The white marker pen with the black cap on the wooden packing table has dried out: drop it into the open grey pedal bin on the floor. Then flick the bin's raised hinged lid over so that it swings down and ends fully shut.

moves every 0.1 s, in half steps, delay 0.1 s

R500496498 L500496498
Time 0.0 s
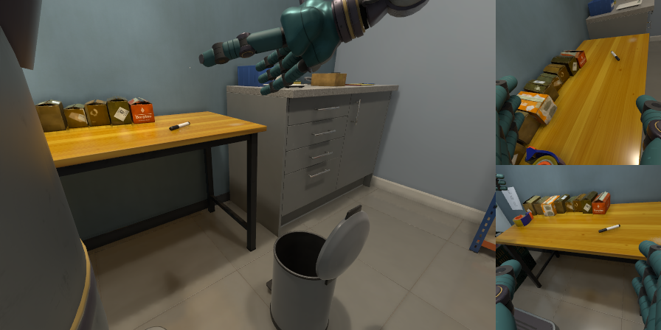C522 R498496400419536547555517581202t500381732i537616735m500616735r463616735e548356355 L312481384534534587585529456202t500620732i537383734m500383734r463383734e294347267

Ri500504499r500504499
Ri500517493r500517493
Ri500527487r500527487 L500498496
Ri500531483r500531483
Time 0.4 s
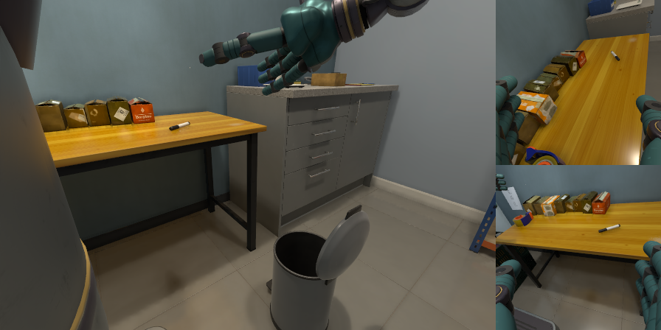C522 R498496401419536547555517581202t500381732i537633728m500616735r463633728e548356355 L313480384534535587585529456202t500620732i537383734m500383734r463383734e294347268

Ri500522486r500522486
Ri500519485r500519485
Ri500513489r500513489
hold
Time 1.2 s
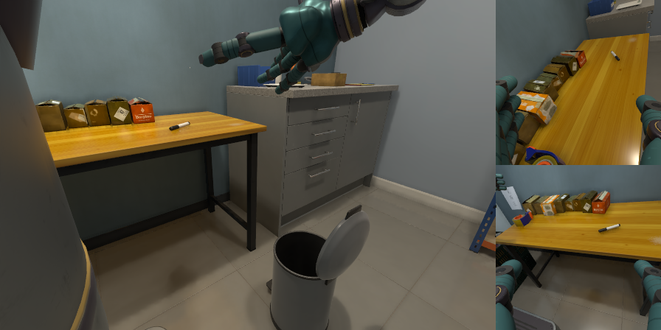C522 R496496402420538547556519581194t500387732i537664707m500609735r463664707e546353356 L313481384534535587585529456202t500620732i537383734m500383734r463383734e294347267

R451490543482506486500t500509499m500489499
R443490555480508482500t500507499m500489499
R437492563478508478500t500506500m500489500
R433494565478508478500t500507500m500488500
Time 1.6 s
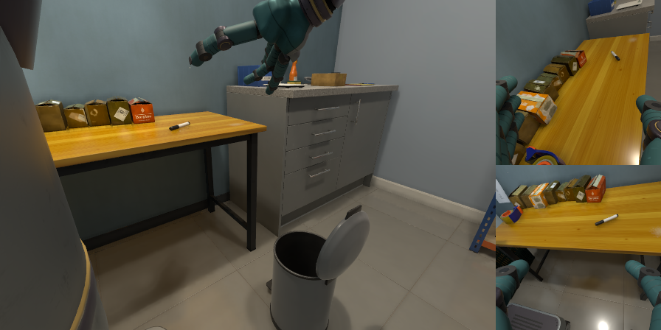C522 R485496415428554544563524574169t500397732i537664707m500595734r463664707e532340358 L313481384534535588585529456202t500620732i537383734m500383734r463383734e294347268

R435498563480510480500t500508500m500487500
R437502561482512480500t500508500m500488500
R439504559484514480500t500508500m500488500
R439506559484514482500t500508500m500487500
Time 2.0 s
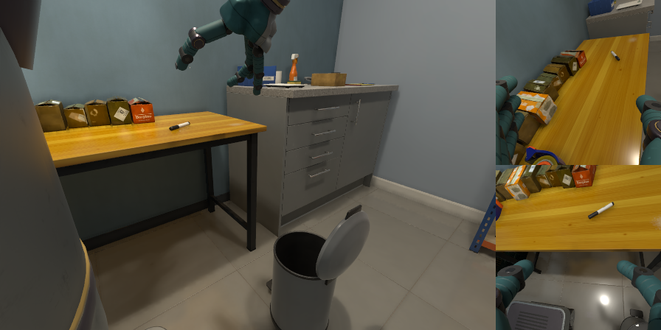C522 R471498429439569540572527564144t500407732i537664707m500579734r463664707e518332360 L313481384534535588585529456202t500620732i537383734m500383734r463383734e294347267

R441508559486516482500t500509500m500488500
R439512559488518482500t500510499m500488500
R439514557488520482500t500510499m500488500
R437516559488520482500t500510500m500488500
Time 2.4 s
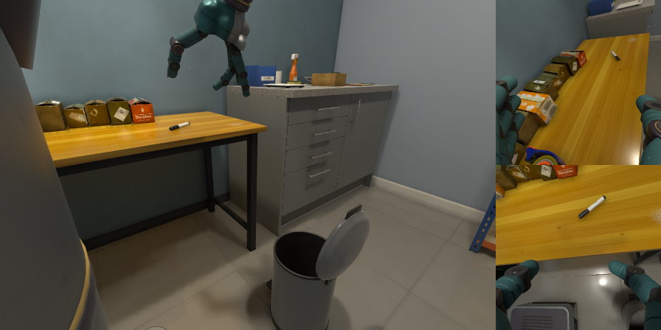C522 R458503443453580537583525551118t500417732i537664707m500563734r463664707e509331365 L312481384534535588585529456202t500620732i537383734m500383734r463383734e294347267

R439518561488522484500t500511500m500488500
R443520555490522484500t500511500m500488498
R455518547492522486500t500510500m500488491
R459514541494520488500t500512500m500489485
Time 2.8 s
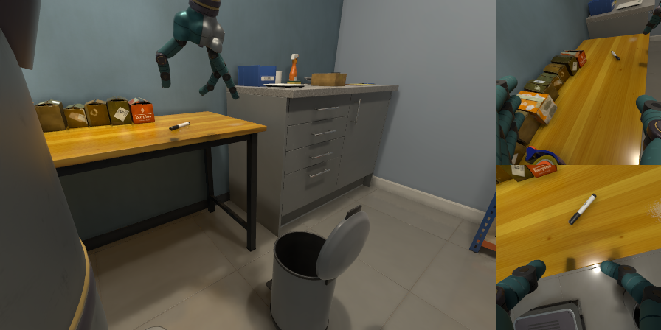C522 R446509454468588535592519534089t500430732i537664707m500547731r463664707e499335374 L312481384534535587585529456202t500620732i537383734m500383734r463383734e294347267

R467510539494518490500t500512500m500488480
R469510538496516490500t500512500m500490486
R473512536498516490500t500512500m500497493e417512533
R469512538498516490500t500512493m500498498e431518531
